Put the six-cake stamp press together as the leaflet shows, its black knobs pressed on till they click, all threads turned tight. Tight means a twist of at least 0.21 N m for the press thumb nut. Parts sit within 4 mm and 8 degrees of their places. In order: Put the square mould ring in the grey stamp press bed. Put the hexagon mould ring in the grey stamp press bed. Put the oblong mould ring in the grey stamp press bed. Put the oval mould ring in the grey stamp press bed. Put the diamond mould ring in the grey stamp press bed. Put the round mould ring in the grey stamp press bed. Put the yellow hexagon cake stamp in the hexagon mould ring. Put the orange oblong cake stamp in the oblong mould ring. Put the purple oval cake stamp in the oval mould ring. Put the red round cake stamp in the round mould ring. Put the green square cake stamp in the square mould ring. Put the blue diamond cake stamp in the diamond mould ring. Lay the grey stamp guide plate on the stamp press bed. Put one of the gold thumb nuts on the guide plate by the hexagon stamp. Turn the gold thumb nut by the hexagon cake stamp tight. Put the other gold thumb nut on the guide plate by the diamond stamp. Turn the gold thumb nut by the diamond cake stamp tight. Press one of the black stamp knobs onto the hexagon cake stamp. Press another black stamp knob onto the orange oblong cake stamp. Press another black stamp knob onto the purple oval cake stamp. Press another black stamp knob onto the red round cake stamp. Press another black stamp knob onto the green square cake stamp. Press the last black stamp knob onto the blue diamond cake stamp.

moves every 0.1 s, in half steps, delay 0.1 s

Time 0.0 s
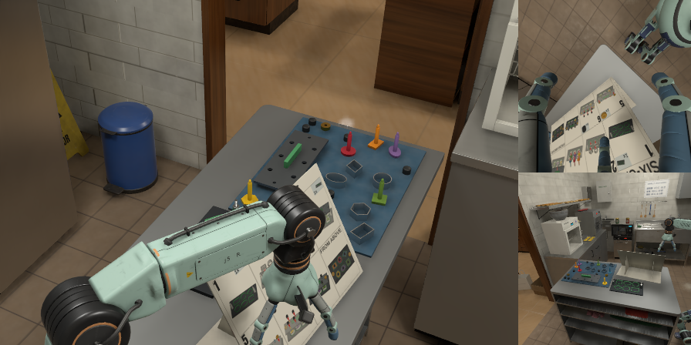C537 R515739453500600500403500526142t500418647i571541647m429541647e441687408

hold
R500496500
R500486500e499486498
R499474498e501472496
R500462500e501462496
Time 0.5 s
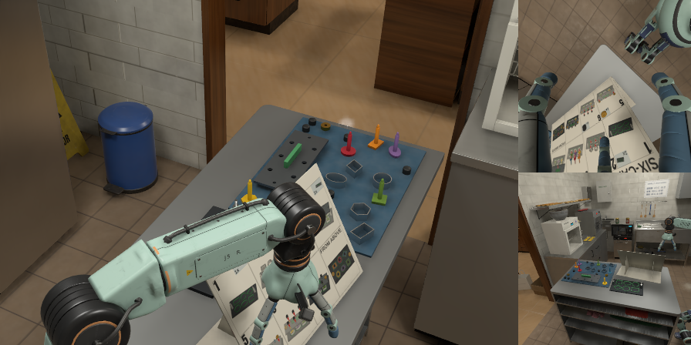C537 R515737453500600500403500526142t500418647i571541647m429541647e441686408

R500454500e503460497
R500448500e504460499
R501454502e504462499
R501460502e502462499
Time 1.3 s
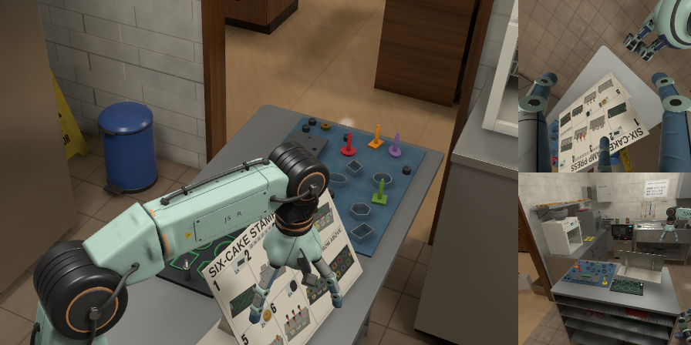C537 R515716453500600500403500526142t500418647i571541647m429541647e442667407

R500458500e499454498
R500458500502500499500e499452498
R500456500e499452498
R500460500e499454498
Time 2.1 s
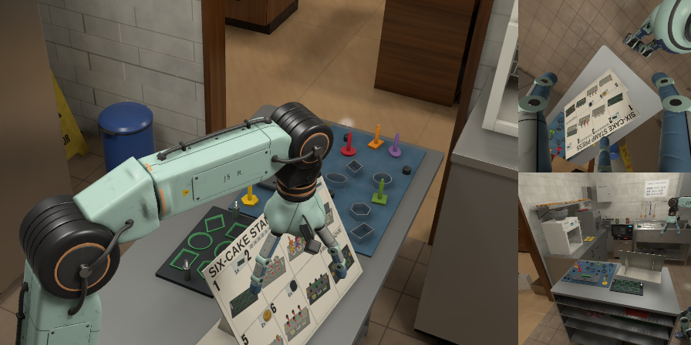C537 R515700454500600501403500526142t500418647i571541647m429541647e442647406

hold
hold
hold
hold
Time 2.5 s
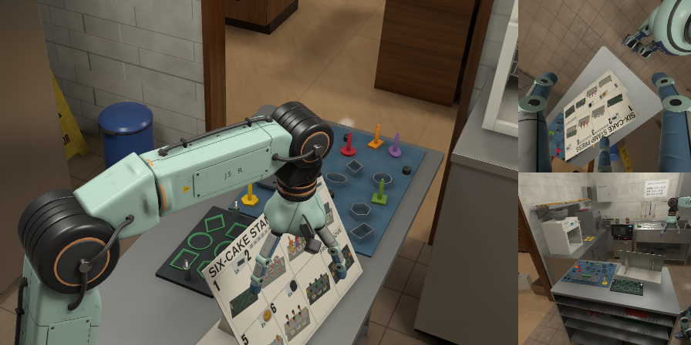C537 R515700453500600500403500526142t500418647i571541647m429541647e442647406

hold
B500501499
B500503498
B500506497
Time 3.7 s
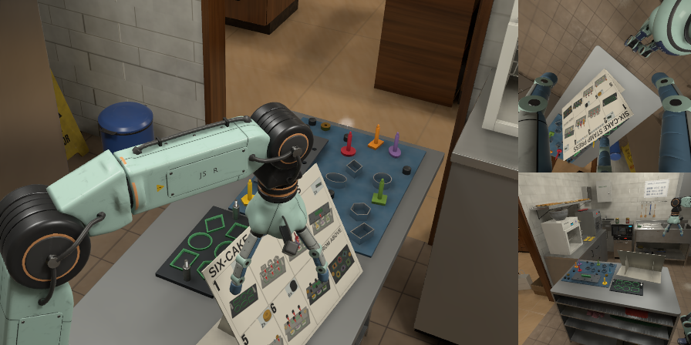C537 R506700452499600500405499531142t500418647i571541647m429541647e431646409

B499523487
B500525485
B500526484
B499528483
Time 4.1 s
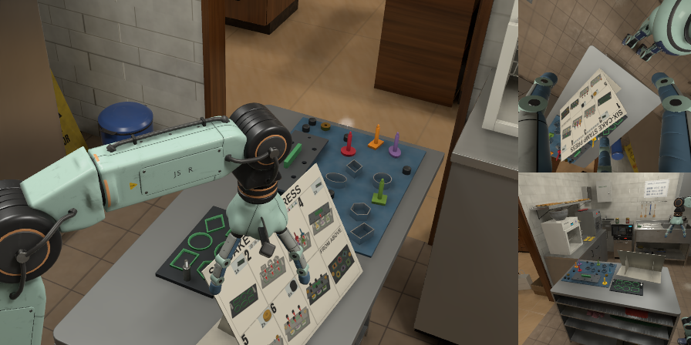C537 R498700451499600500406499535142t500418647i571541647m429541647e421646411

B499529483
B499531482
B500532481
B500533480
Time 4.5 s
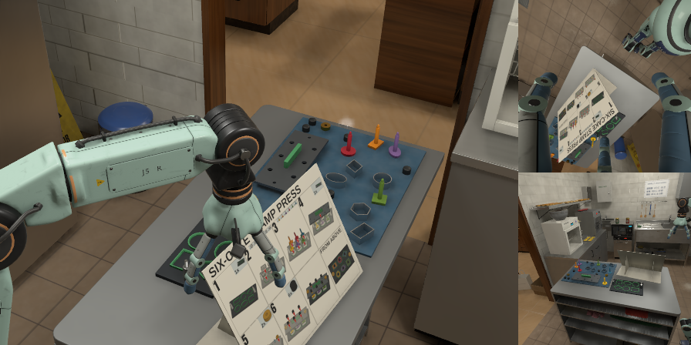C537 R488700450500600500409499540142t500418647i571541647m429541647e409646415

B500534480
B499536479
B499537478
B499538478
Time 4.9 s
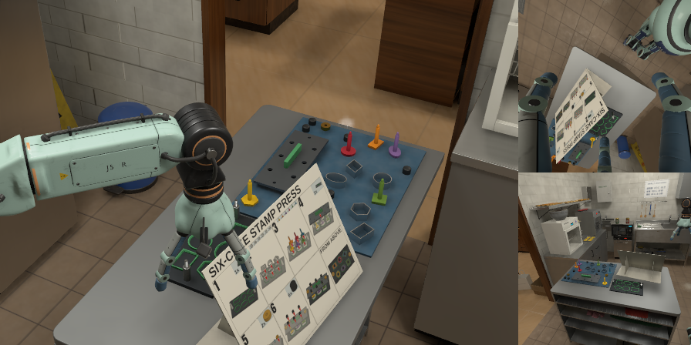C537 R477700451499600500411499546142t500418647i571541647m429541647e396646420

B500538477
B500538477
B499539477
B499540477
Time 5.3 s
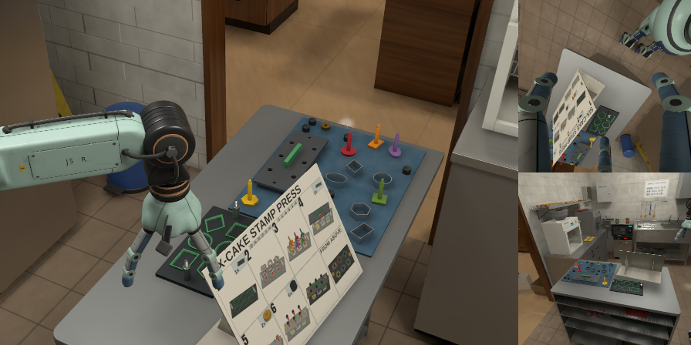C537 R465700452500600500415499552142t500418647i571541647m429541647e381646427

B500541476
B500540476
B499540476
B499540476
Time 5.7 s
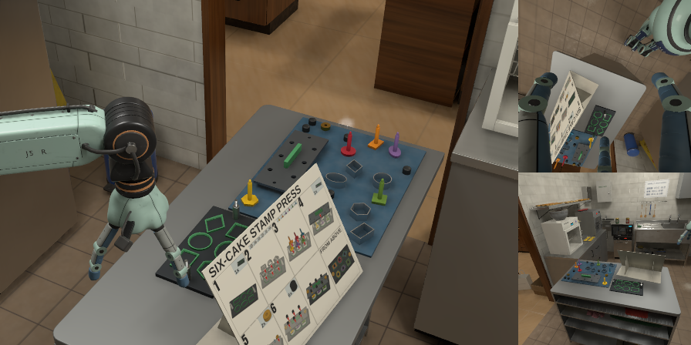C537 R452700454500600500419499558142t500418647i571541647m429541647e367646435

B500540476
B500541476
B499540477
B499539477
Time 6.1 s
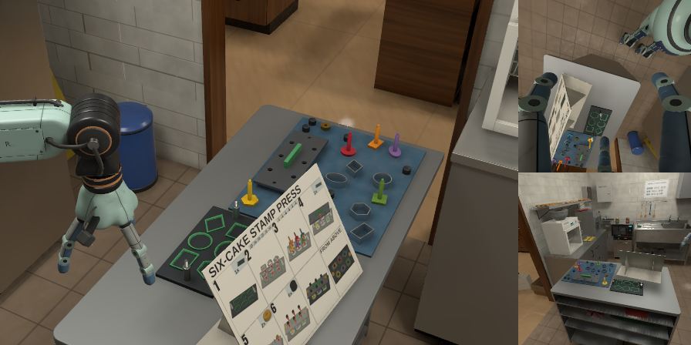C537 R439700457500600500423499564142t500418647i571541647m429541647e353646444

B499539477
B500538477
B500537478
B500536478
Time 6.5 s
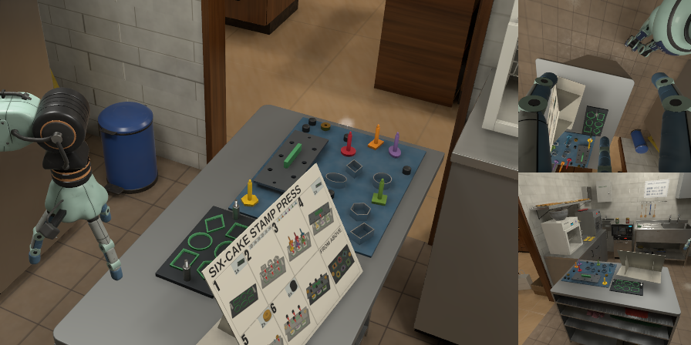C537 R427700460500600500428500569142t500418647i571541647m429541647e341646454

B499536479
B499535479
B499533480
B500532481
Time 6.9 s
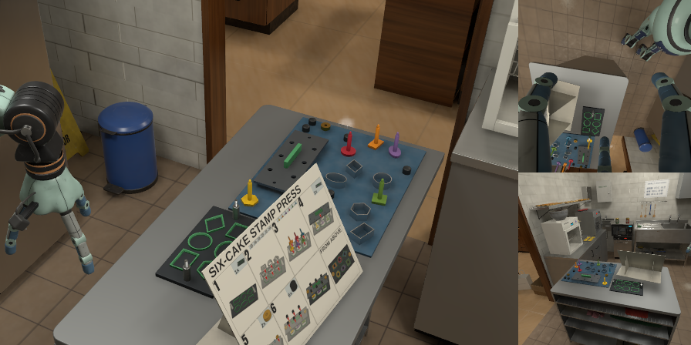C537 R417700463500600500432499573142t500418647i571541647m429541647e332646461

B500531482
B499530482
B499528483
B499526485
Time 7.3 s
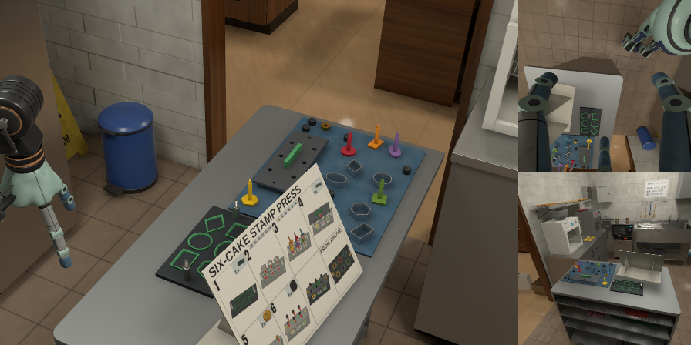C537 R407700468500600500437500577142t500418647i571541647m429541647e321646472

B500525486
B500523486
B500522487
B499519489
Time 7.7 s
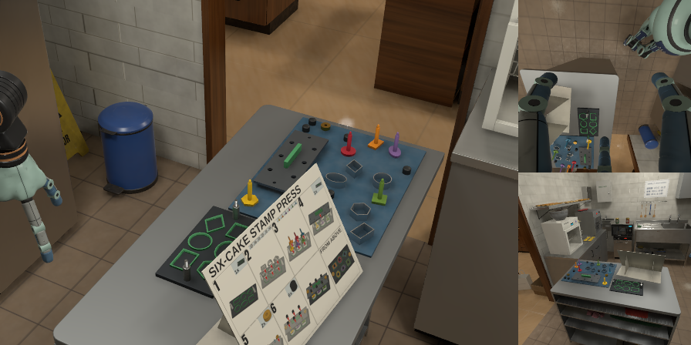C537 R401700472500600500440500580142t500418647i571541647m429541647e315646479

B499518490
B500516490
B500514491
B500511493
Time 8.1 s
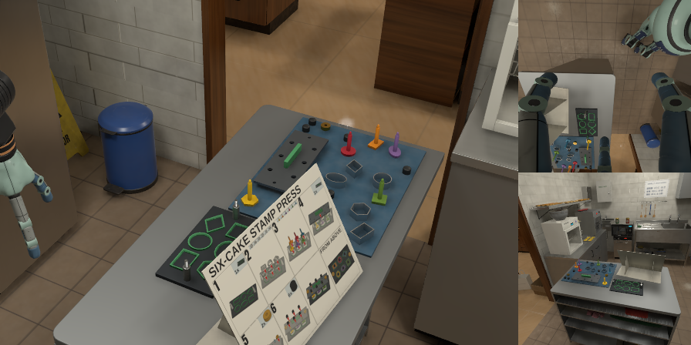C537 R396700474500600500442500582142t500418647i571541647m429541647e310646484

B499509495
B499508496
B500506496
B500504498
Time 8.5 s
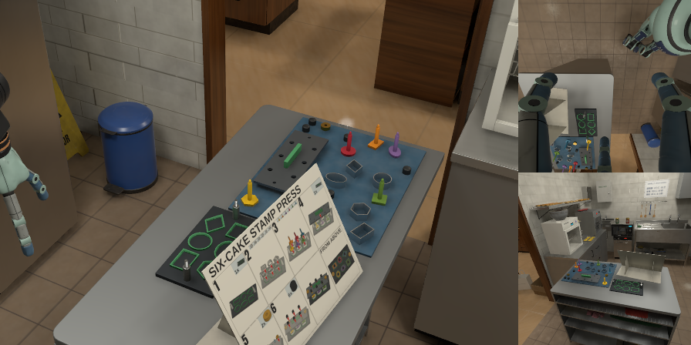C537 R394700475500600500443500582142t500418647i571541647m429541647e308646487

hold
hold
hold
hold
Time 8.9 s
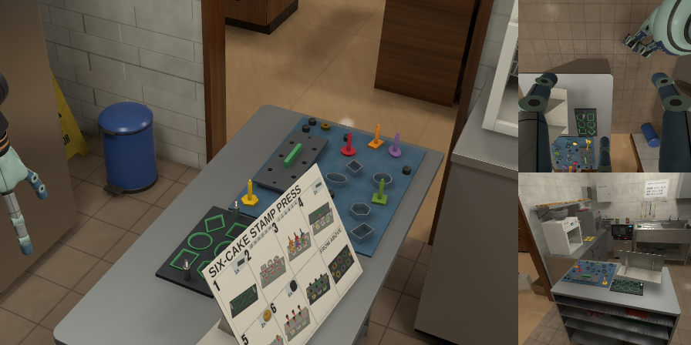C537 R394700475500600500444500583142t500418647i571541647m429541647e308646487

hold
hold
B502502499
B504504497
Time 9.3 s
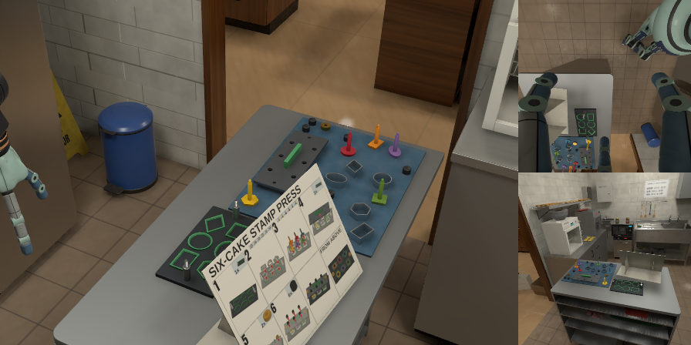C537 R394700475500600500444499583142t500418647i571541647m429541647e308646487

B505506495
B507509493
B509511492
B511513490
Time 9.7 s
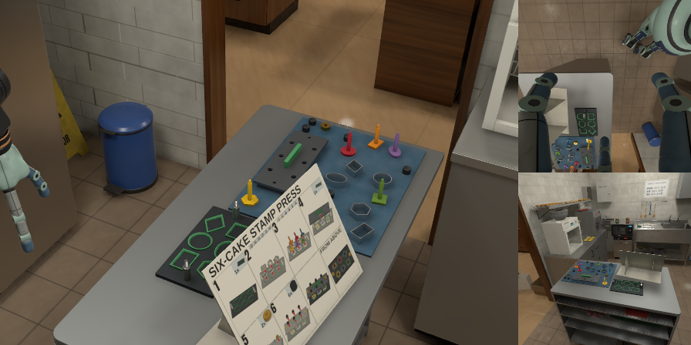C537 R394700478500600501445499584142t500418647i571541647m429541647e309646491

B513515489
B515518487
B517520486
B519521484
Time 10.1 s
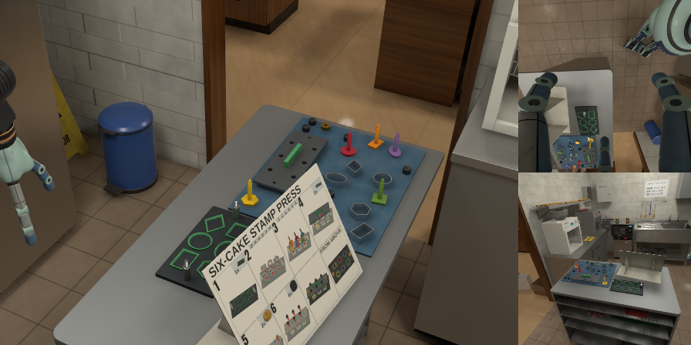C537 R395700483500600501448499585142t500418647i571541647m429541647e309646498

B520523483
B521525482
B523526480
B525528478
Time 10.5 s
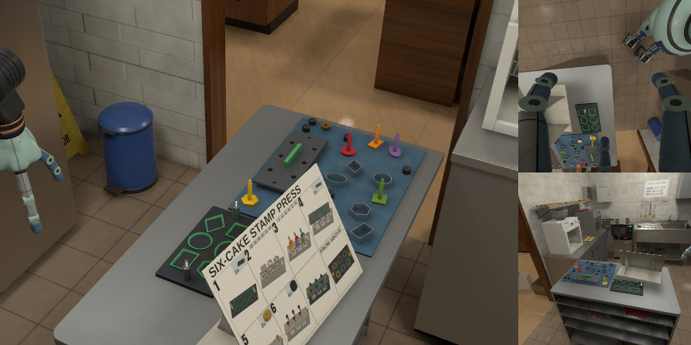C537 R396700491500600501453499588142t500418647i571541647m429541647e312646510

B526530477
B527531477
B528532476
B530534475
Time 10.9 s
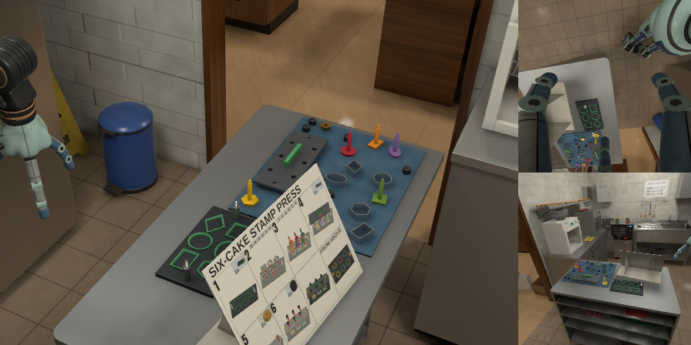C537 R399700502500600501460499592142t500418647i571541647m429541647e317646529

B531535474
B531535473
B532536472
B533537472
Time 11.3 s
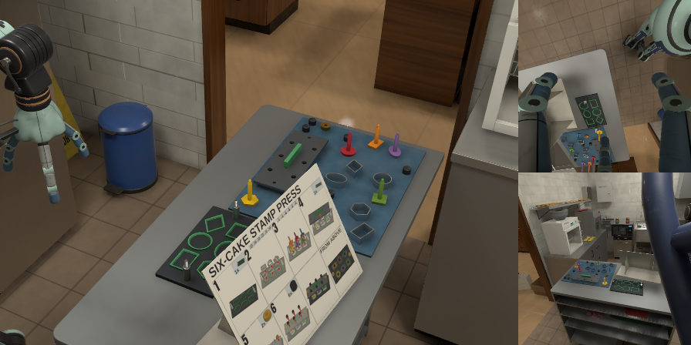C537 R403700512500600501466499594142t500418647i571541647m429541647e322646543

B534538472
B534539471
B534539471
B535539470
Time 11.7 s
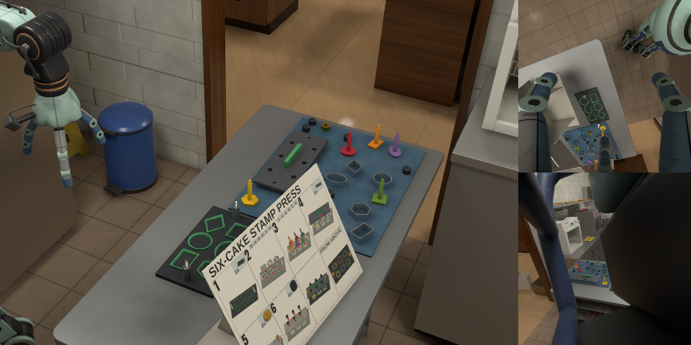C537 R408700524500600501475499597142t500418647i571541647m429541647e330646562

B535539470
B534539471
B535539471
B535539471
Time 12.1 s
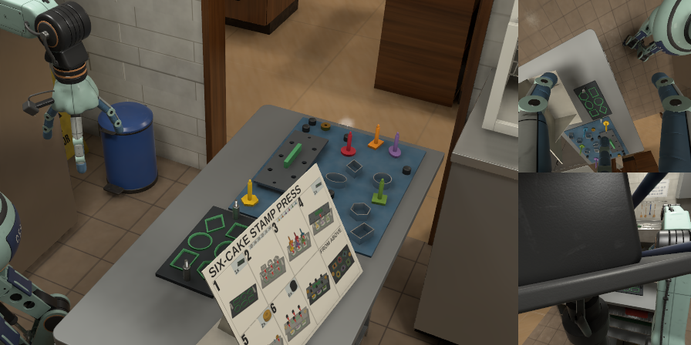C537 R415700538500600501485499599142t500418647i571541647m429541647e343646585

B534538471
B534538471
B533538471
B532537472
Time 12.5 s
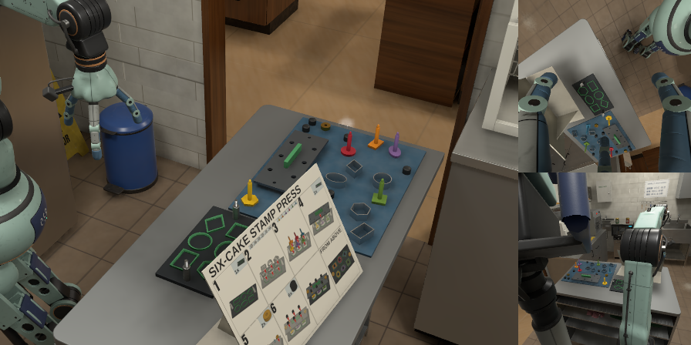C537 R422700548500600501494499600142t500418647i571541647m429541647e354646602

B532536473
B531535473
B530534474
B529533475
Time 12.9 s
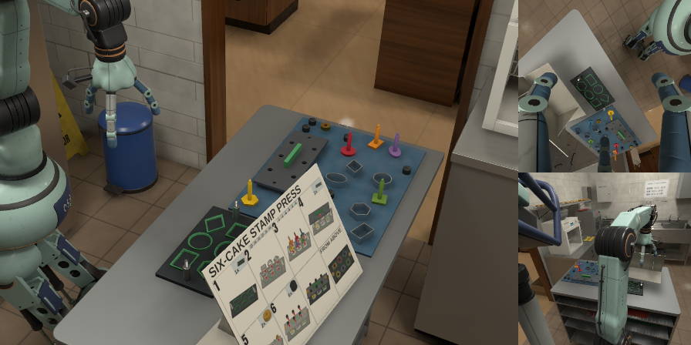C537 R430700558500600501502499600142t500418647i571541647m429541647e366646617

B528532477
B526530478
B525528479
B523527480
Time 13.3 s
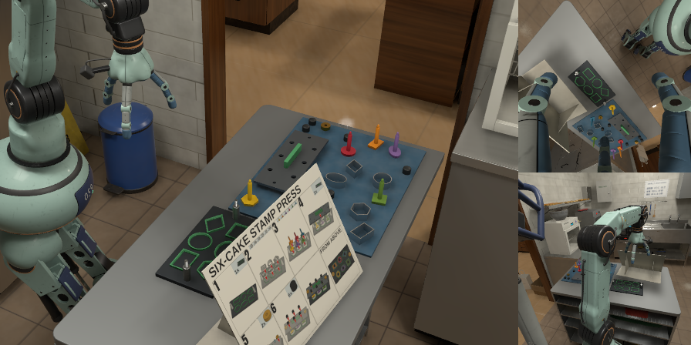C537 R437700565500600500509500600142t500418647i571541647m429541647e378646628

B522526481
B521524482
B519521483
B517520485
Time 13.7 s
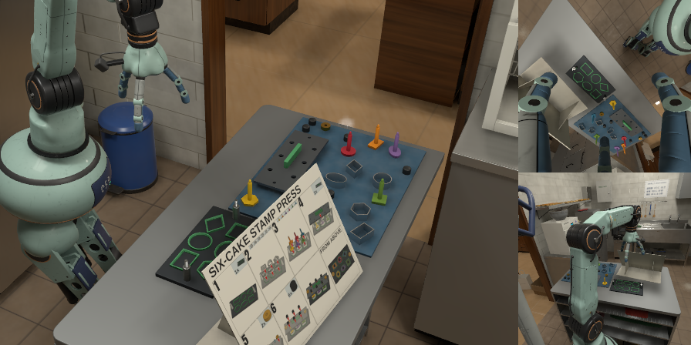C537 R443700571500600500514500599142t500418647i571541647m429541647e387646637

B515518487
B514516488
B512514489
B510512491
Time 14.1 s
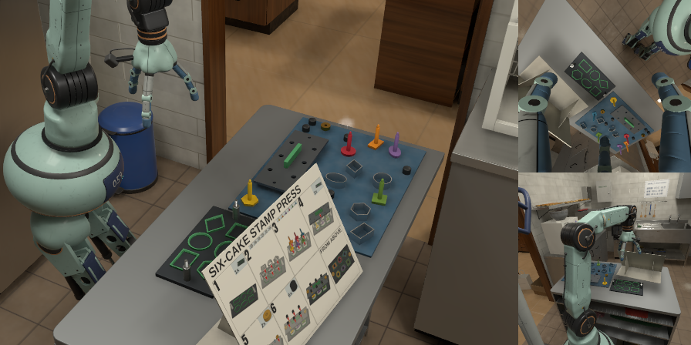C537 R447700574500600500518500598142t500418647i571541647m429541647e394646643

B508509493
B506507495
B504505497
hold
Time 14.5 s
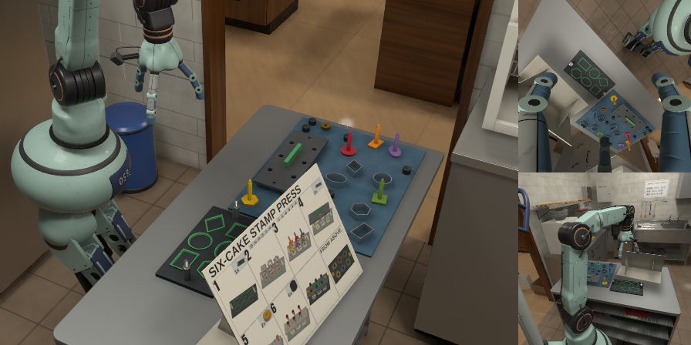C537 R449700576500600500519500598142t500418647i571541647m429541647e397646645

B501501499
hold
B501501499
B502502498
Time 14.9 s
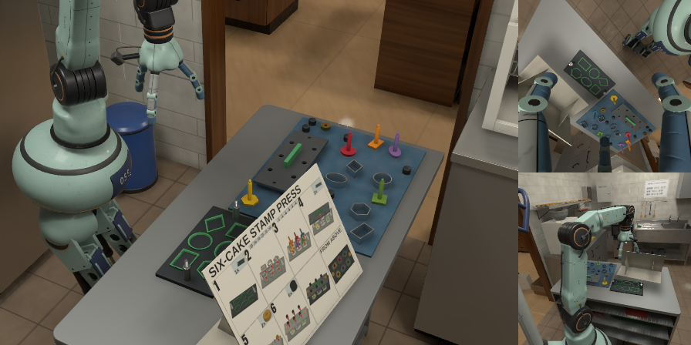C537 R449700576500600500520499598142t500418647i571541647m429541647e398646645

B503503498
B503504498
B503504497
B504505496
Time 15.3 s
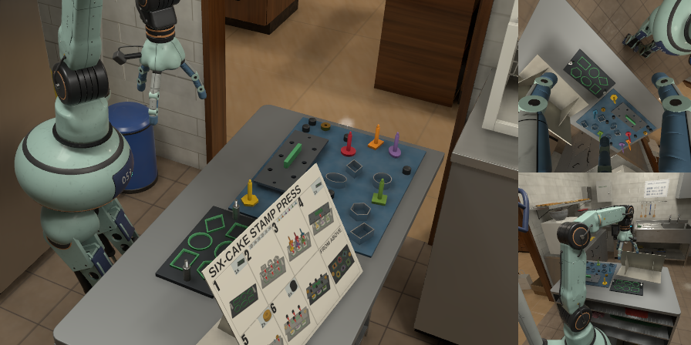C537 R450700577500600500520500598142t500418647i571541647m429541647e399646647

B504505496
B505506496
B505506496
B506507495
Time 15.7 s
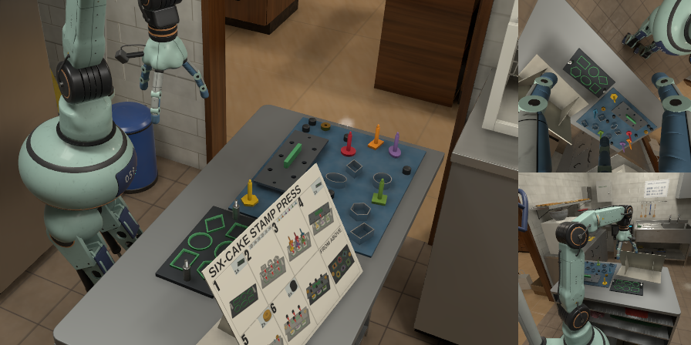C537 R452700578500600500522500598142t500418647i571541647m429541647e402646648

B506507494
B506507494
B506508495
B507508495
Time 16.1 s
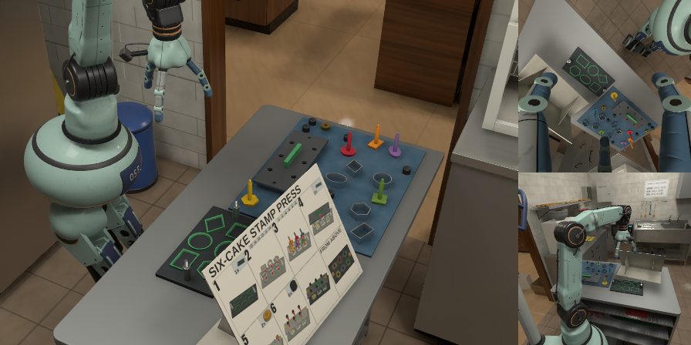C537 R453700579500600500523500597142t500418647i571541647m429541647e404646650

B507508494
B507508493
B507508494
B507508494
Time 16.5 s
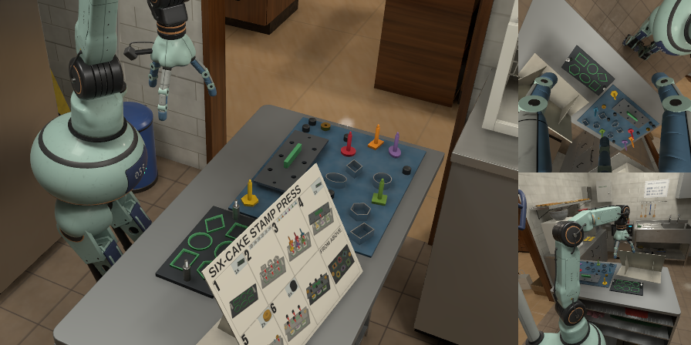C537 R456700581500600500525500597142t500418647i571541647m429541647e408646653

B507508494
B507508494
B506508495
B506508495
